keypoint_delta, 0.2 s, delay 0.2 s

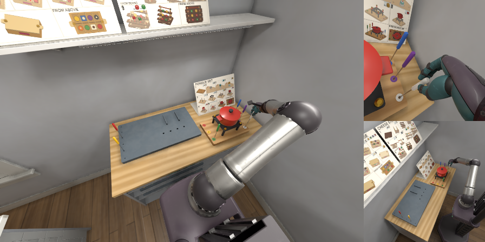R 526 640 626, 2 99 12, 39 -12 91, 10, tips 15 38 124, 24 61 126, 7 65 126, -10 38 59, -21 39 54. Base. Camera 832, 0 76 65, 100 0 0

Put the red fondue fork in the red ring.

R500500500498500496502499504t500499500i499504500m499503500r500500499l501500500 B500500500
